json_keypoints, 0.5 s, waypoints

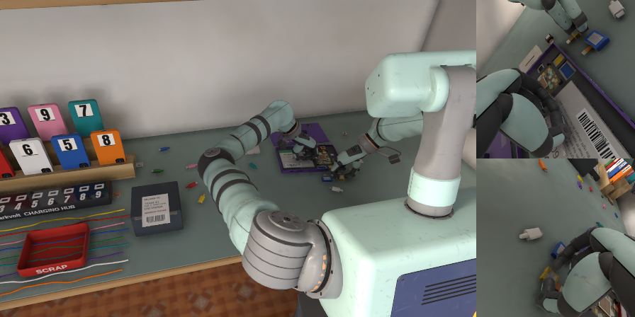R 473 -107 4, 1 6 -100, 13 99 6, 7, tips 15 25 91, 15 51 92, 5 38 52. L 575 -29 1, 0 -1 -100, 13 99 -1, 0, tips 15 -34 86, 17 -46 87, 5 -37 61. Base. Camera -176 375 683, 75 -18 -63, -23 -97 1
{"right": {"points": [472.7, -114.0, 124.2, 471.6, -120.5, 3.6, 475.1, -93.5, 5.2], "thumb": [15.1, 24.8, 90.8], "index": [15.2, 51.3, 92.4], "middle": [4.9, 38.0, 52.5]}, "left": {"points": [575.2, -27.7, 121.3, 576.4, -19.3, 1.2, 573.9, -39.2, 1.5], "thumb": [15.2, -33.6, 86.2], "index": [16.6, -45.7, 86.7], "middle": [5.5, -36.7, 60.5]}, "base": [0.0, 0.0, 0.000]}

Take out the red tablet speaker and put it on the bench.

{"right": {"points": [517.6, -119.4, 142.0, 515.7, -133.2, 21.1, 520.8, -93.6, 23.1], "thumb": [14.1, 16.4, 90.8], "index": [14.1, 61.3, 91.4], "middle": [4.9, 36.7, 59.7]}, "left": {"points": [576.1, -27.0, 106.1, 577.3, -16.4, -13.9, 574.4, -38.1, -13.9], "thumb": [15.0, -29.0, 90.3], "index": [15.4, -50.7, 92.0], "middle": [5.5, -36.8, 60.2]}, "base": [0.0, 0.1, 0.000]}
